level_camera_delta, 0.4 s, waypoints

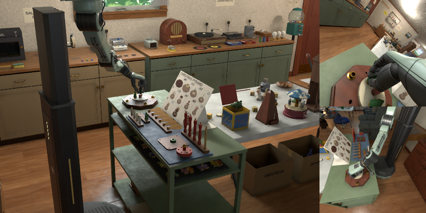R -140 892 2466, 15 99 -2, 85 -12 51, 5, tips 16 45 147, 30 62 148, 6 75 151, -13 52 67. Base. Camera 1772, 0 38 92, 100 -1 0

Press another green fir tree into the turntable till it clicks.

R500502502501499502511t502493500i500512502m500506499r500498503 B500500500
